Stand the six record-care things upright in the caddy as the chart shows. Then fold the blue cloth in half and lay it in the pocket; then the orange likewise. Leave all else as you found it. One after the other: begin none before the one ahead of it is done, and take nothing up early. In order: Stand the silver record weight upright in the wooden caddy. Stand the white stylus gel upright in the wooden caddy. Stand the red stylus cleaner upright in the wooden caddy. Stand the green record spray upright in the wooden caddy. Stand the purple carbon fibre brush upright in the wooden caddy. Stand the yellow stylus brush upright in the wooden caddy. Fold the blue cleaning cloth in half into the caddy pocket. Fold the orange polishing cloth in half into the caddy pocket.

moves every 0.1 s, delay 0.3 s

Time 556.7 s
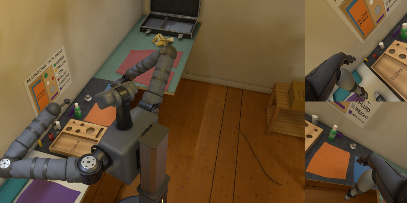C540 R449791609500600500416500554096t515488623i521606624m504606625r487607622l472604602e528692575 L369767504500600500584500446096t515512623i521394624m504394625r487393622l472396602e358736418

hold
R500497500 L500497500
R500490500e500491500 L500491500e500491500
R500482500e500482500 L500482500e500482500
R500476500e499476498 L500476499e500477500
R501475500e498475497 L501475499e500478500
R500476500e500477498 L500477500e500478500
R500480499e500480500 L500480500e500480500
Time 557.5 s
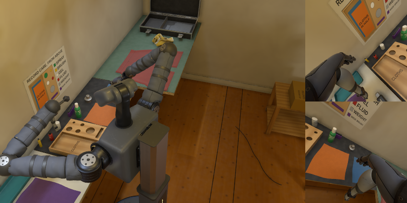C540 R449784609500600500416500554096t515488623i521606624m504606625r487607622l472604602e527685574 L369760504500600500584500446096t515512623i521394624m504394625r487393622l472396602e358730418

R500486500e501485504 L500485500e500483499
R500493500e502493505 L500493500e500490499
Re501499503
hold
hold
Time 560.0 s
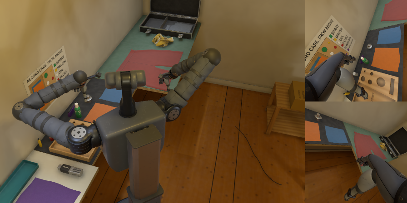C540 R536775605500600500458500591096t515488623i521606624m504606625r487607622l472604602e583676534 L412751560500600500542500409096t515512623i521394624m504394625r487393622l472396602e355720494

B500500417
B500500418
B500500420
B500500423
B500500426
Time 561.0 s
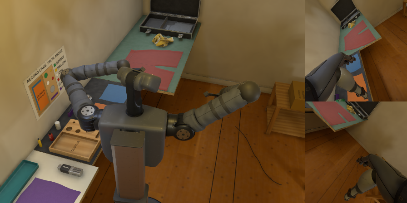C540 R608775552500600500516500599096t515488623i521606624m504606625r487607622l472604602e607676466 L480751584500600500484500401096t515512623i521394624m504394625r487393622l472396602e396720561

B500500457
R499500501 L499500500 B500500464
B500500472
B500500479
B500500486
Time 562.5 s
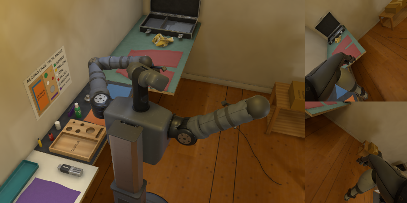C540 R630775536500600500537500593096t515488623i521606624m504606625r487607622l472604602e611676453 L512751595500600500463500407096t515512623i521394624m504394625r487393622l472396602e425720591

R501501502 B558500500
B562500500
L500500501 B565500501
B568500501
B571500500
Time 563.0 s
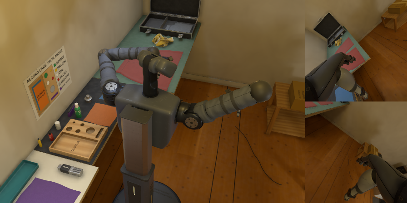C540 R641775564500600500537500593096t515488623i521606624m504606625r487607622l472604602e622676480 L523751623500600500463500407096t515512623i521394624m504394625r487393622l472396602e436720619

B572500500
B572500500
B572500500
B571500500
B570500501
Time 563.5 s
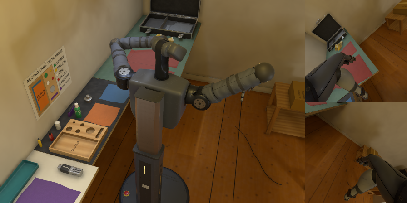C540 R655775600500600500537500593096t515488623i521606624m504606625r487607622l472604602e636676516 L537751659500600500463500407096t515512623i521394624m504394625r487393622l472396602e450720654

B567500501
B564500500
B560500500
B556500500
B551500500
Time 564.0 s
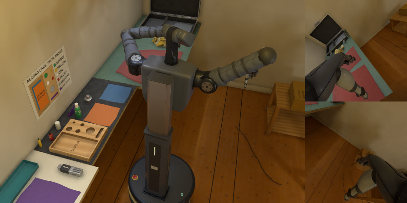C540 R669775635500600500537500593096t515488623i521606624m504606625r487607622l472604602e650676551 L551751694500600500463500407096t515512623i521394624m504394625r487393622l472396602e464720689

B546500500
B540500501
B533500501
B526500500
B520500500
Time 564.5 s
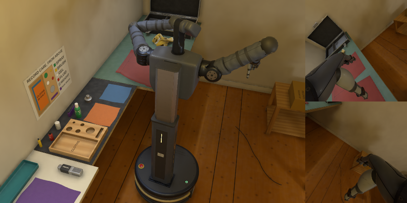C540 R679775660500600500537500593096t515488623i521606624m504606625r487607622l472604602e660676576 L561751719500600500463500407096t515512623i521394624m504394625r487393622l472396602e474720713

B513500500
hold
B500500502
B499500508
B500500515
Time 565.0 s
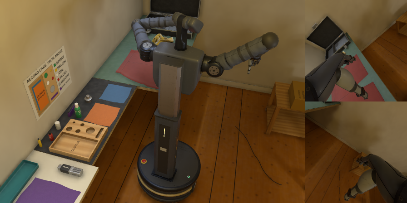C540 R683775669500600500537500593096t515488623i521606624m504606625r487607622l472604602e664676585 L564751728500600500463500407096t515512623i521394624m504394625r487393622l472396602e477720722

B500500522
B500500528
R499500502 B500500534
L498500499 B500500539
B500500545
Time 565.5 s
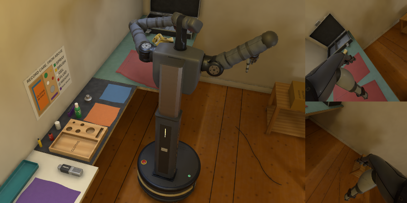C540 R678775677500600500531500595096t515488623i521606624m504606625r487607622l472604602e665676592 L556751728500600500469500405096t515512623i521394624m504394625r487393622l472396602e470720718

B500500550
B500500555
B500500560
B500500565
R499499500 B500500568
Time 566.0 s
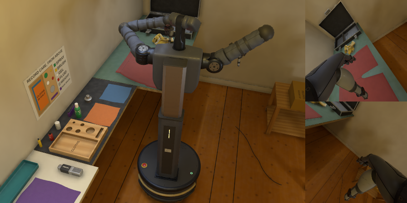C540 R664775699500600500514500599096t515488623i521606624m504606625r487607622l472604602e665676614 L534751728500600500486500401096t515512623i521394624m504394625r487393622l472396602e451720703

B500500572
L499499500 B500500575
B500500578
R499500500 B500500580
L500500499 B500500583
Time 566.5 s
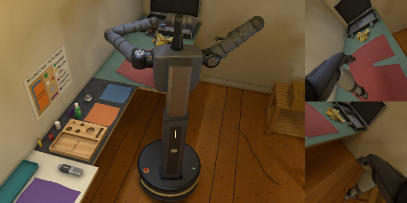C540 R635775728500600500488500599096t515488623i521606624m504606625r487607622l472604602e658676645 L502751722500600500512500401096t515512623i521394624m504394625r487393622l472396602e429720675

B500500584
B500500585
B500500585
B500500586
B500500585
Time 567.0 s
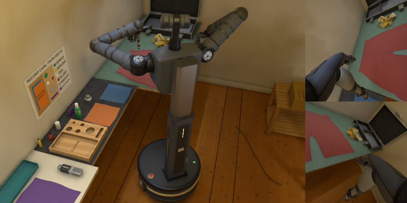C540 R592775750500600500458500591096t515488623i521606624m504606625r487607622l472604602e641676679 L468751703500600500542500409096t515512623i521394624m504394625r487393622l472396602e413720637

B500500584
B500500582
B500500581
B500500578
B500500575
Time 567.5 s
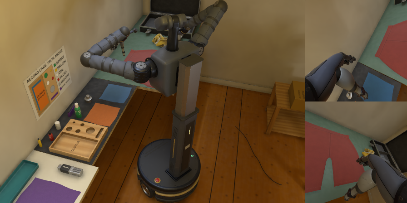C540 R544775758500600500431500573096t515488623i521606624m504606625r487607622l472604602e612676706 L441751675500600500569500427096t515512623i521394624m504394625r487393622l472396602e409720594

B500500572
R501500500 B500500569
B500500564
B500500559
B500500554
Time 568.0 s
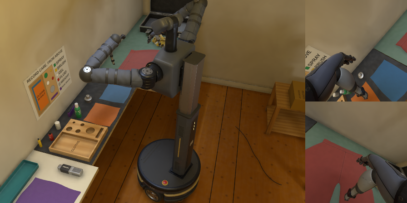C540 R502775752500600500414500551096t515488623i521606624m504606625r487607622l472604602e582676721 L426751644500600500586500449096t515512623i521394624m504394625r487393622l472396602e418720557

B500500550
B500500544
R501499500 B500500539
L500500501 B500500533
R501500501 B500500527
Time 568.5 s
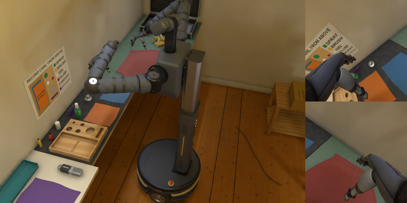C540 R473775741500600500405500532096t515488623i521606624m504606625r487607622l472604602e558676727 L421751619500600500595500468096t515512623i521394624m504394625r487393622l472396602e430720533

B500500520
B500500514
R501500501 L501500501 B500500507
hold
hold
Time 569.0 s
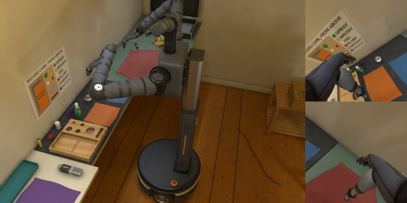C540 R461775734500600500403500523096t515488623i521606624m504606625r487607622l472604602e546676727 L420751608500600500597500477096t515512623i521394624m504394625r487393622l472396602e437720523

hold
hold
hold
hold
Li501500500r500507501l500501501
Li502500500m501500500r500533498l502518507
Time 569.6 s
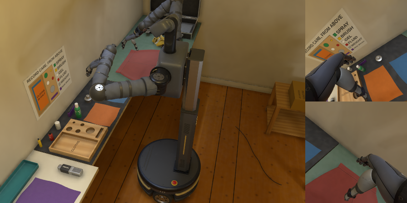C540 R461775734500600500403500523096t515488623i521606624m504606625r487607622l472604602e546676727 L420751608500600500597500477096t515512623i521394624m504394625r487393622l472396602e437720523

Lm502500500r502562474l505549500
Li502500500r502556453l507563474
Lr503533451l505545455
Lr502508471l503517458
Ll500501479
Ll501500496
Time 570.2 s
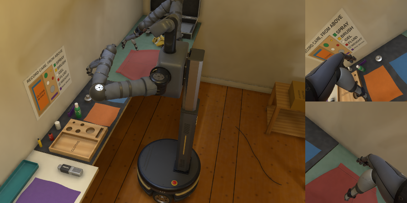C540 R461775734500600500403500523096t515488623i521606624m504606625r487607622l472604602e546676727 L420751608500600500597500477096t515512623i523395624m506394625r490458588l477455593e437720523

L497506503t500493501i500510501m500508500r500499496l501500497
L489520511500499500500t500488501i500515501m500512500
L482533518500498500500t500488501i500514500m500512500
L477541523500498500500t500487500i500511500m500512500
L475545526500498500500t500487500i500512500m500512500
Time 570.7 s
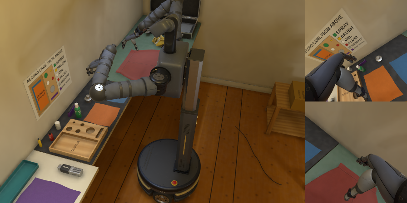C540 R461775734500600500403500523096t515488623i521606624m504606625r487607622l472604602e546676727 L419753609500600500597500477095t515509624i524400625m506398625r490460568l479461561e436722525

L475546526500497501500t500487500i500513500m500512500e493520526
L475546525501497501500t500487500i500511500m500512500
L474546525501498501500t500495500i500505500m500506500
L474546525500498501500t500497500i500502500m500505500
L474546526500497501500t500498500m500504500
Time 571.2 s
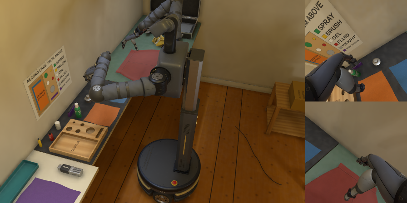C540 R461775734500600500403500523096t515488623i521606624m504606625r487607622l472604602e546676727 L406776622500600499598499482055t515489624i524421625m506417625r490460566l479461559e432734537

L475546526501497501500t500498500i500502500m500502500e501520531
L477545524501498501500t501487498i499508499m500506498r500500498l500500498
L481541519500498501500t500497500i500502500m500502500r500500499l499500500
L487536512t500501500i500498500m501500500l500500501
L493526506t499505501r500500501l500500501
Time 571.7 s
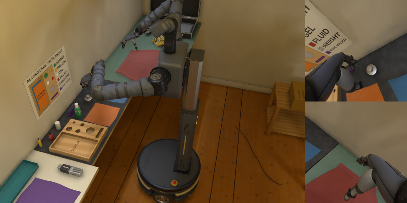C540 R461775734500600500403500523096t515488623i521606624m504606625r487607622l472604602e546676727 L392801635500600500599500486043t515483624i524426625m506425625r490460566l479461559e432746554

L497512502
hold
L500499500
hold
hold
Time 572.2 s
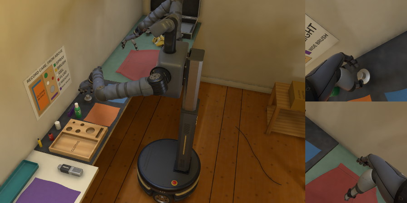C540 R461775734500600500403500523096t515488623i521606624m504606625r487607622l472604602e546676727 L387815640500600499599500487041t515481624i524425625m507425625r490460566l479461560e434752560

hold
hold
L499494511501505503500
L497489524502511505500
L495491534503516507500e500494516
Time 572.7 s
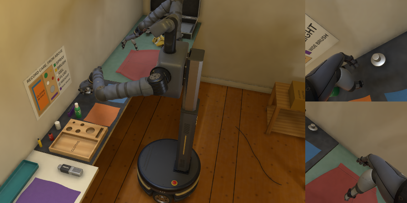C540 R461775734500600500403500523096t515488623i521606624m504606625r487607622l472604602e546676727 L387815640500600499599500487041t515481624i524425625m507425625r490460566l479461560e434752560

L495497538504518509500
L495502534503517509500
L497507526502513506500
L498505514502507504500
hold
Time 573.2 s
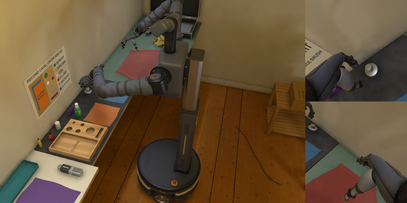C540 R461775734500600500403500523096t515488623i521606624m504606625r487607622l472604602e546676727 L385812656489599505592513464041t515481624i524425625m507425625r490460566l479461560e435751568

hold
hold
L500510500500501499500
L499519500
L500521500
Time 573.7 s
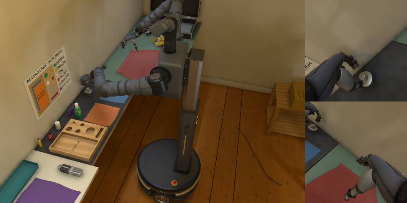C540 R461775734500600500403500523096t515488623i521606624m504606625r487607622l472604602e546676727 L383813661484598508588518456041t515481624i524425625m507425625r490460566l479461560e436752570

L500517499
L500509499
hold
hold
L500500500
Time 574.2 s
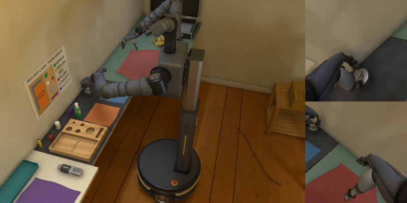C540 R461775734500600500403500523096t515488623i521606624m504606625r487607622l472604602e546676727 L383822661485599508588517455041t515481624i524425625m507425625r490460566l479461560e437757571

Lt500494500i500504500m500504500
Li500505500m500505500
Lt500494500
Lt500495500i500505500m500505500
Lt500495500i500505500m500505500
Lt500496500
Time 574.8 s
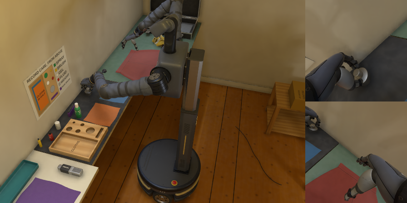C540 R461775734500600500403500523096t515488623i521606624m504606625r487607622l472604602e546676727 L383822661485599508588517455031t515476625i524430625m507430625r490460566l479461560e437757571

Lt500501500i500505500m500505500
Lt500501500i500505500m500505500
Li500505500m500505500
Lt500497500i500501500m499500500
Lt501485496i499505498m499504498r500500499l500500499
